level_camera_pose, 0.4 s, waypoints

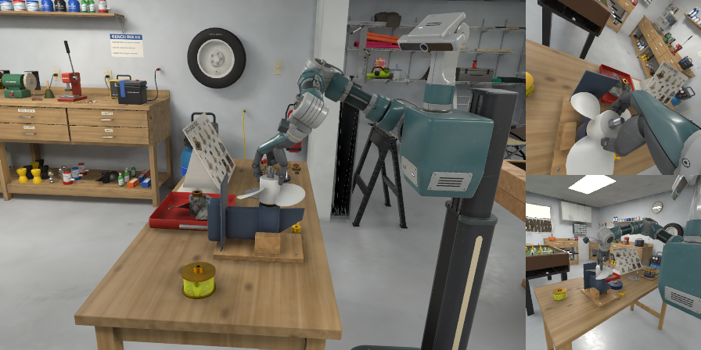R 29 337 1003, 1 100 0, -84 1 54, 47, tips 15 15 124, 24 77 125, 6 77 125, -10 42 56, -22 41 51. Camera 557, 1 31 95, 100 -3 0
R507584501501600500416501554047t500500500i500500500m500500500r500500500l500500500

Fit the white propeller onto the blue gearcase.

R507584500500600500416500554055t500494500i500506500m500506500r500500501l501498501
